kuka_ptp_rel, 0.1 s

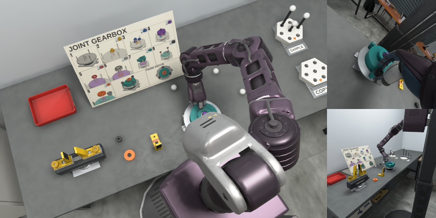R joints 59 36 -113 62 -68 72 33, 358 -235 102, 0 0 -100, -97 24 0, 31, tips 13 17 105, 20 61 106, 5 61 105, -9 34 55, -18 33 50. Torso joints 926. Base. Camera 73 91 1207, 28 -16 -95, -52 -86 0

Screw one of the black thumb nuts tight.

PTP_REL {A1 1.85, A2 -1.89, A3 -4.12, A4 2.62, A5 -4.19, A6 0.06, A7 -4.75}
GRIP(30.9)
